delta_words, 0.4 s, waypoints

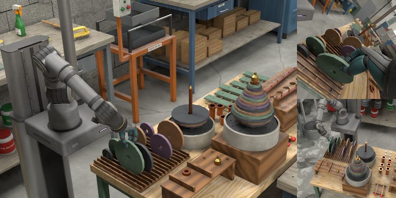R -111 945 1424, 0 100 1, 68 0 73, 5, tips 13 28 104, 18 46 105, 3 46 105. Base. Camera 1089, -2 47 88, 100 4 0

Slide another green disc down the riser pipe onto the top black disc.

R right 7 up 157 away 10 tipnear 3 ccw 3 tipleft 2 close 5t504529485i497480490m501490495 B500500500
